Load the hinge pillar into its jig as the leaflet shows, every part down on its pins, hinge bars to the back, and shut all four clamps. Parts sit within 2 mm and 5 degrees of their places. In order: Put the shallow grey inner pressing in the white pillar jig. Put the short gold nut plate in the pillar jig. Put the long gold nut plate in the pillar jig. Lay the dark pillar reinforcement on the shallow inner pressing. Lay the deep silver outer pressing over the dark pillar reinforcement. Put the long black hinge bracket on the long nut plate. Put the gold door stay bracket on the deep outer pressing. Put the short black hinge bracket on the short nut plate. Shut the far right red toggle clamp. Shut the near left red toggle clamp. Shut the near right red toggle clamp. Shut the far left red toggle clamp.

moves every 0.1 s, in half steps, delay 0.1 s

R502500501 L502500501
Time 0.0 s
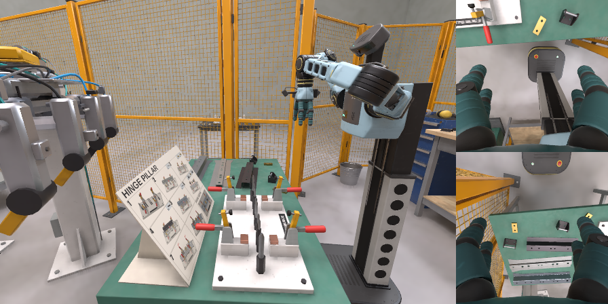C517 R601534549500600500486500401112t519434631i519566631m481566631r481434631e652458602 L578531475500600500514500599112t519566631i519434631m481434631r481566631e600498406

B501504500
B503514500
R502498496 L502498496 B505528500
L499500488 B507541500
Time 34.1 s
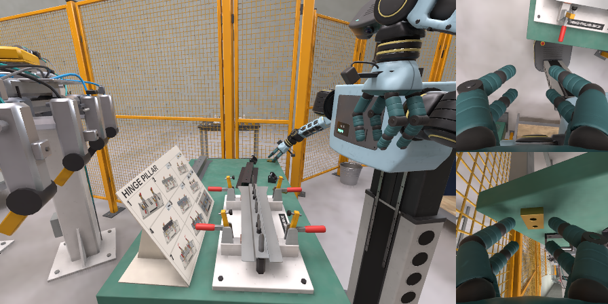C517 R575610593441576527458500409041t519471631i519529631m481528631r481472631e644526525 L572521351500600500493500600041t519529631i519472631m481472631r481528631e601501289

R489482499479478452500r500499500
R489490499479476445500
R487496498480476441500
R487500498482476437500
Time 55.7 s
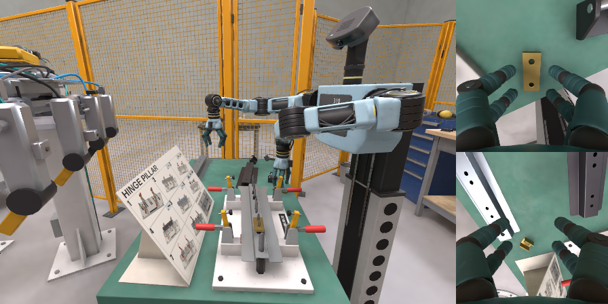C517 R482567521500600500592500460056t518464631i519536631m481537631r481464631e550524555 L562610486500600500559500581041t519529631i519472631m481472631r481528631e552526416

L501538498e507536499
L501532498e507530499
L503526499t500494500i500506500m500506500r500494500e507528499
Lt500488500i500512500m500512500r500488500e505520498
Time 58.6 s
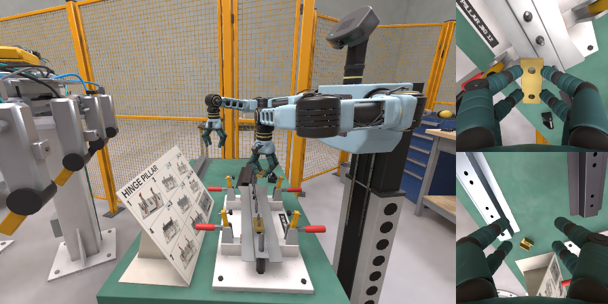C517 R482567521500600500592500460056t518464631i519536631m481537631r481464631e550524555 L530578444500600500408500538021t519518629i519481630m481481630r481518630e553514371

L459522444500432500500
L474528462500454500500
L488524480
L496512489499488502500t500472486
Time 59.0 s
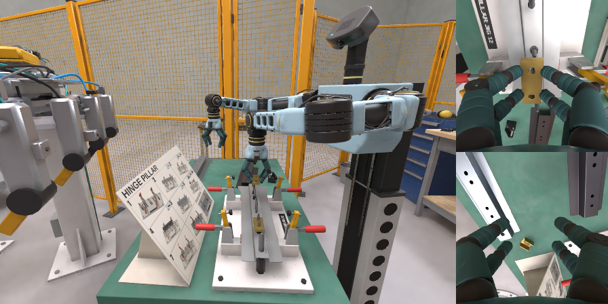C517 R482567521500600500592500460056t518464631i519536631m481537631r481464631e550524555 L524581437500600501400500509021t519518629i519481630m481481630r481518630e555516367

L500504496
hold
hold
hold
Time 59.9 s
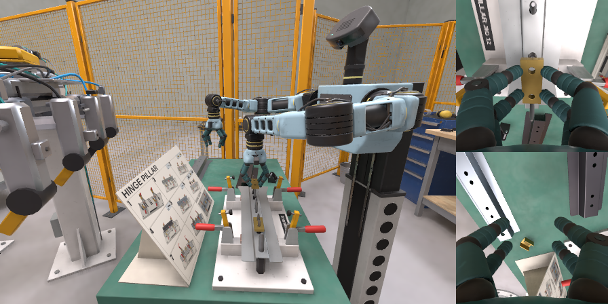C517 R482567521500600500592500460056t518464631i519536631m481537631r481464631e550524555 L523583436502600500400502506021t519518629i519481630m481481630r481518630e555517367

L503512499
L503512499
L503512499
L503512499
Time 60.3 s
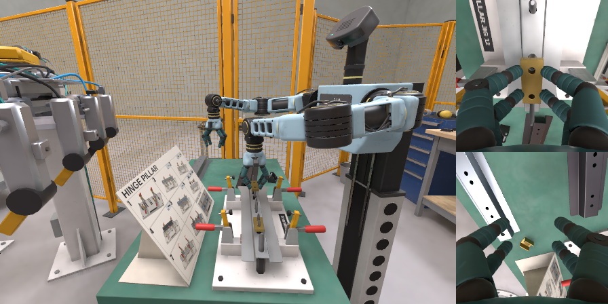C517 R482567521500600500592500460056t518464631i519536631m481537631r481464631e550524555 L523586436502600500400502506021t519518629i519481630m481481630r481518630e555518368

L503512499
L503512499
L504512497
L504512497
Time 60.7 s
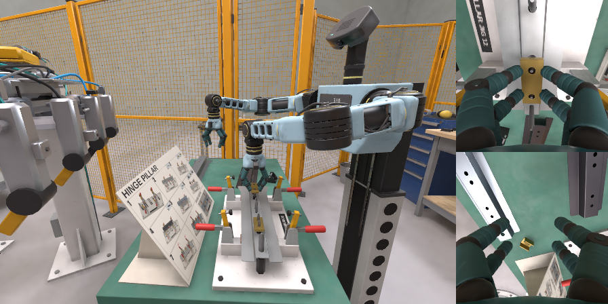C517 R482567521500600500592500460056t518464631i519536631m481537631r481464631e550524555 L524588436502600500400502506021t519518629i519481630m481481630r481518630e555519368

L502512496
L501512498
L501512498
L503512499
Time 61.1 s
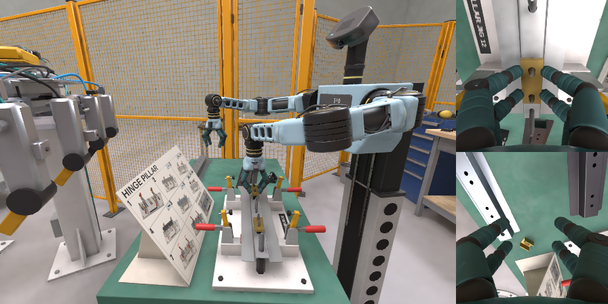C517 R482567521500600500592500460056t518464631i519536631m481537631r481464631e550524555 L523590436502600500400502506021t519518629i519481630m481481630r481518630e555520368

L503512499
L503512499
L503512499
hold
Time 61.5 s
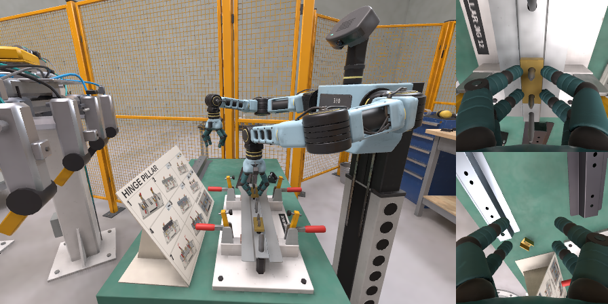C517 R482567521500600500592500460056t518464631i519536631m481537631r481464631e550524555 L523592436502600500400502506021t519518629i519481630m481481630r481518630e555521368

hold
L503498499
hold
hold
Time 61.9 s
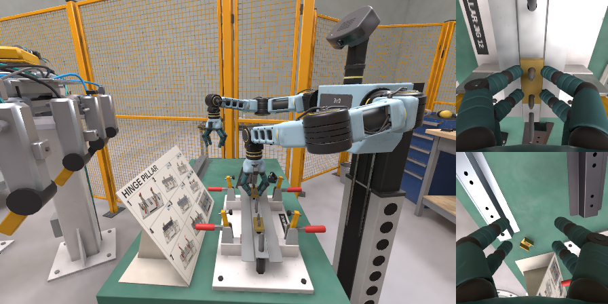C517 R482567521500600500592500460056t518464631i519536631m481537631r481464631e550524555 L523592436502600500400502506021t519518629i519481630m481481630r481518630e555521368

Lt500473486i500544468m500544468
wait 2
L503500499t500485495i500526488m500525488r500475489
Lt500499500i500499500m500499500r500499500
Lt500502500i500498500m500498500r500502500
Lt500504500i500496500m500496500r500504500
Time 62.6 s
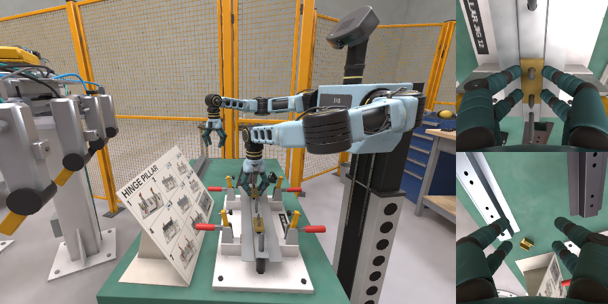C517 R482567521500600500592500460056t518464631i519536631m481537631r481464631e550524555 L523592436502600500400502506025t519520630i519479631m481479631r481520630e555521368

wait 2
Lt500502500i500498500m500498500r500503500
Lt500502500i500497500m500497500
R512498499500498500500 L504488497t500503501r500503500
R528500503500496500500 L502472496
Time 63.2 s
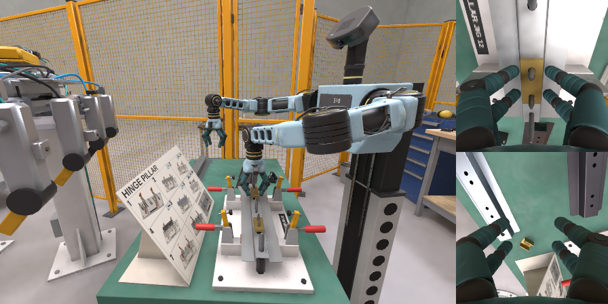C517 R482567521500600500592500460056t518464631i519536631m481537631r481464631e550524556 L523592436502600500400502506033t519524630i519475631m481475630r481525630e555521368

R555504510500492500500 L502444492t500499500i500505499m500504499r500496499
R586510516500488500500 L501416485500502500500t500487497i500521494m500521494r500479494
R613520521500484500500 L499392470500504500500t500496501i500504501m500504501r500497501
R630534523500482500500 L500378455500508500500t500492498i500512497m500512497r500488497
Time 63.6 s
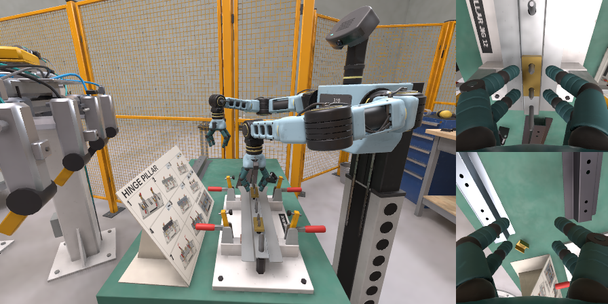C517 R492569523499600500594501465056t518464631i519536631m481537631r481464631e557524564 L523581434502600501400502507016t519518629i519486628m481486628r481514628e556516365

R634552523499480497500 L497374436500510500500t500504502i500493503m500493503r500507503
R632568522499480497500 L496376419500512500500i500494502
R622586521499482497500 L494384405500514500500
R609600519499484497500 L490392394500516500500r500504501
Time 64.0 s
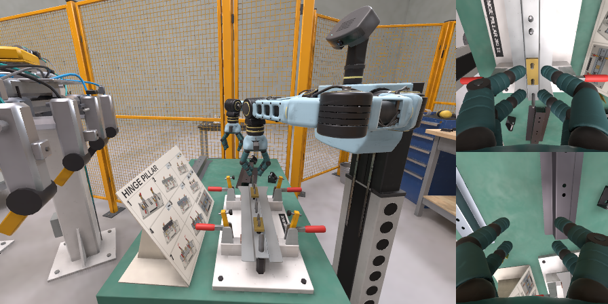C517 R510577527499600500597502474056t518464631i519536631m481537631r481464631e573523575 L523564425501600501401501512023t519521631i519481631m481481631r481519630e561508357

R591610514499486497500 L491402384498518499500
R571616511499490497500 L489412376498518499500
R548606506 L488426369497518501500
R530586504 L487436361499520502500
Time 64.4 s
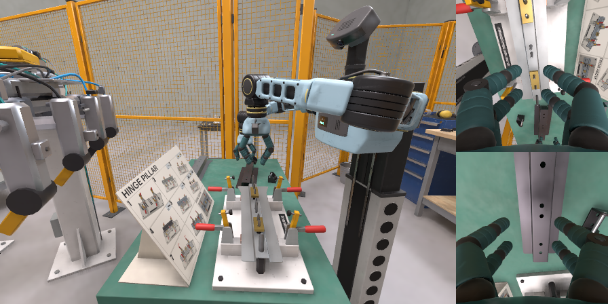C517 R524594530499600500598501481056t518464631i519536631m481537631r481464631e581523578 L521548407501600501402501521026t519522631i519479631m481479631r481521631e570505348

R515558501500498500500 L489446358499520502500e560490452
R509530500 L489454353499522502500e554492460
L490466359497520501500e551494465
L490476368497520501500
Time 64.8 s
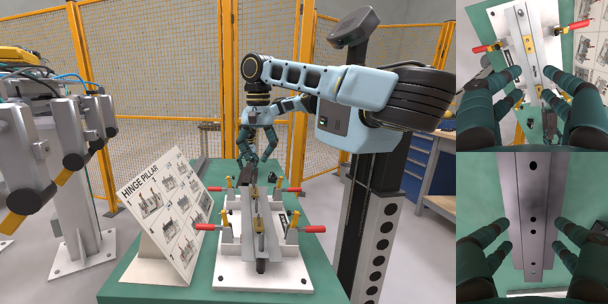C517 R527604530500600500598500482056t518464631i519536631m481537631r481464631e581525578 L518539382500600501406500533026t519522631i519479631m481479631r481521631e579503340

L492484386498516499500
L493490407498514499500
L495496435
L497498461499506502500
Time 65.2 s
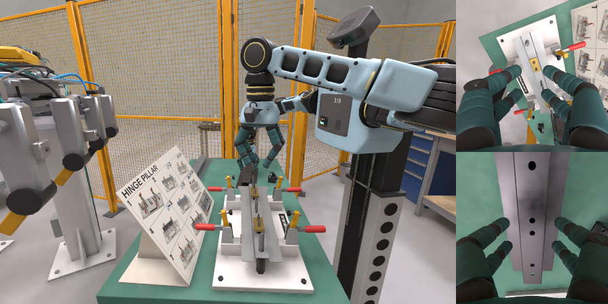C517 R527604530500600500598500482056t518464631i519536631m481537631r481464631e581525578 L517537368501600501409500540026t519522631i519479631m481479631r481521631e584504337

hold
hold
hold
hold
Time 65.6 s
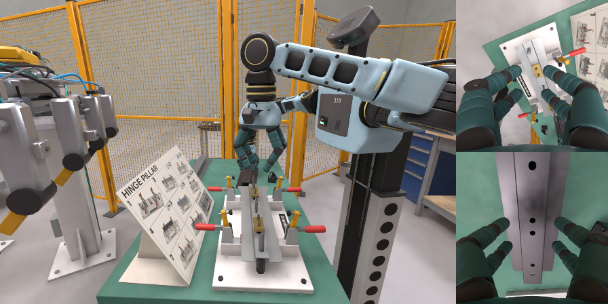C517 R527604530500600500598500482056t518464631i519536631m481537631r481464631e581525578 L516537364500600500409500542026t519522631i519479631m481479631r481521631e585504337

hold
hold
R502500501
R501500503
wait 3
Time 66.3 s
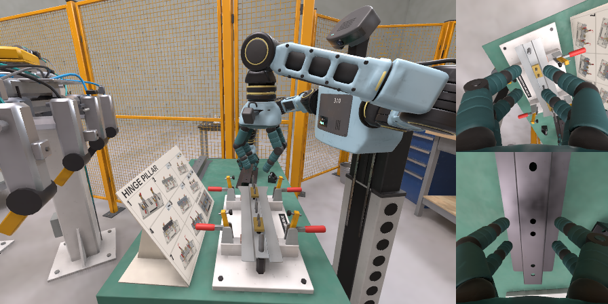C517 R526604530500600500598500482056t518464631i519536631m481537631r481464631e581525578 L516537364500600500409500542026t519522631i519479631m481479631r481521631e585504337

R504514500
R504530500
R504540500498500499500
R504542500
R504536502
